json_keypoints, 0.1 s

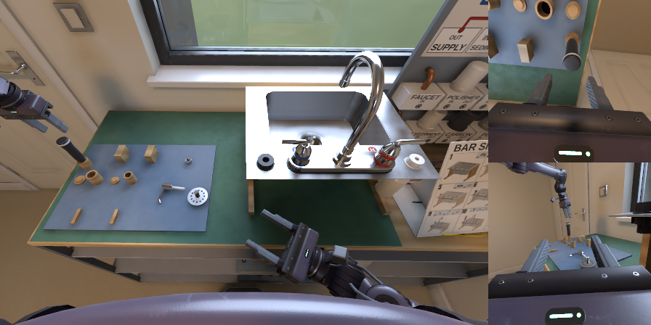R 290 -32 184, 46 87 19, 88 -47 0, 66. L 596 585 198, 21 0 -98, 0 100 0, 54. Base. Head 0 53. Camera 129 2 646, 60 0 -80, 0 -100 0
{"right": {"points": [234.1, -136.2, 161.1, 251.8, -12.1, 184.1, 327.5, -52.6, 184.3]}, "left": {"points": [570.8, 585.5, 315.0, 595.7, 621.9, 197.4, 595.5, 548.3, 197.7]}, "base": [0.0, 0.0, 0.000], "head": [0.001, 0.925]}

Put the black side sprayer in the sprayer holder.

{"right": {"points": [234.1, -136.5, 160.9, 251.8, -12.4, 184.0, 327.5, -52.9, 184.2]}, "left": {"points": [568.7, 585.7, 307.9, 593.5, 622.1, 190.4, 593.4, 548.5, 190.6]}, "base": [0.0, -0.2, 0.000]}
